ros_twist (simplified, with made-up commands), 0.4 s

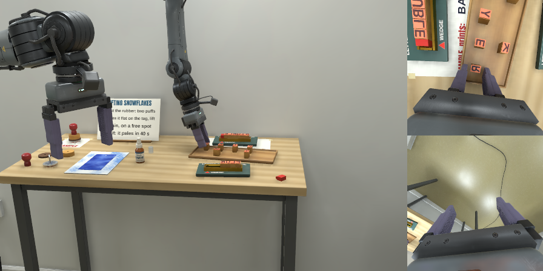R 459 -66 267, 1 1 -100, 16 -99 -1, 94. L -12 546 33, 26 19 -95, 60 -80 0, 36. Base. Camera 1224 -326 507, -78 55 -28, 58 81 -3

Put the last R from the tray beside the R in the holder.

right_twist: {linear: {x: 0.000, y: 0.000, z: 0.000}, angular: {x: 0.00, y: 0.00, z: 0.00}}
right_gripper: {position: 0.094}
left_twist: {linear: {x: 0.002, y: 0.001, z: 0.000}, angular: {x: 0.00, y: 0.00, z: 0.00}}
left_gripper: {position: 0.000}
cmd_vel: {linear: {x: 0.000, y: 0.000}, angular: {z: 0.000}}
